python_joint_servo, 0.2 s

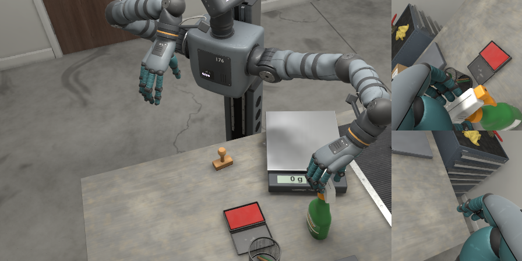R joints 135 17 -79 91 -82 103 -105, 382 5 328, 0 0 -100, 100 0 0, 96, tips 15 -12 123, 21 106 124, 4 106 125, -13 107 122, -28 104 102. L joints -16 114 21 55 141 -87 -73, 406 481 218, 11 9 -99, -65 76 0, 38, tips 15 -20 124, 21 -73 125, 4 -73 125, -12 -74 122, -28 -77 109. Torso joints 656. Camera 1091 595 1103, -56 -40 -72, -51 86 -9
right.servo_j([2.355, 0.303, -1.378, 1.580, -1.433, 1.801, -1.835])
right.gripper.move(0.096)
right.move_thumb(0.015, -0.012, 0.123)
right.move_index(0.021, 0.106, 0.124)
right.move_middle(0.004, 0.106, 0.125)
right.move_ring(-0.013, 0.107, 0.122)
right.move_little(-0.028, 0.104, 0.102)
left.servo_j([-0.286, 1.988, 0.368, 0.960, 2.456, -1.512, -1.279])
left.gripper.move(0.038)
left.move_thumb(0.015, -0.020, 0.124)
left.move_index(0.021, -0.073, 0.125)
left.move_middle(0.004, -0.073, 0.125)
left.move_ring(-0.012, -0.074, 0.122)
left.move_little(-0.028, -0.077, 0.109)
torso.move(0.656)

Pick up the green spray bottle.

right.servo_j([2.355, 0.304, -1.378, 1.581, -1.434, 1.801, -1.835])
left.servo_j([-0.279, 1.969, 0.362, 0.984, 2.443, -1.493, -1.279])
left.gripper.move(0.030)
left.move_thumb(0.015, -0.024, 0.124)
left.move_index(0.021, -0.068, 0.125)
left.move_middle(0.004, -0.068, 0.125)
left.move_ring(-0.012, -0.069, 0.122)
left.move_little(-0.028, -0.073, 0.109)
